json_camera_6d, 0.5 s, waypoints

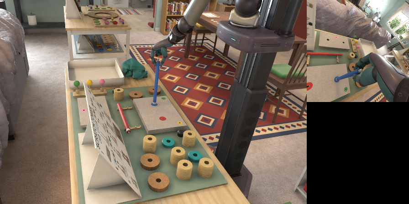R 23 -193 1292, -7 85 51, -94 -23 26, 10, tips 15 33 124, 23 59 125, 6 57 125, -10 43 56, -22 42 51. Base. Camera 773, 8 -86 -51
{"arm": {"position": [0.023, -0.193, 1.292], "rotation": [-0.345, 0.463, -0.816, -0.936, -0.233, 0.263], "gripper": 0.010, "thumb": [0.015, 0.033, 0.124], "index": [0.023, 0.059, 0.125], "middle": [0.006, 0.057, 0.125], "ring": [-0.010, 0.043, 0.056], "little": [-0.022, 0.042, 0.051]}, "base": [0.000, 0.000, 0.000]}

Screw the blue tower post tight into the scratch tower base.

{"arm": {"position": [0.023, -0.192, 1.290], "rotation": [-0.996, -0.089, 0.001, 0.047, -0.510, 0.859], "gripper": 0.000, "thumb": [0.016, 0.046, 0.120], "index": [0.022, 0.053, 0.123], "middle": [0.006, 0.053, 0.124], "ring": [-0.010, 0.044, 0.055], "little": [-0.021, 0.041, 0.051]}, "base": [0.000, 0.000, 0.000]}
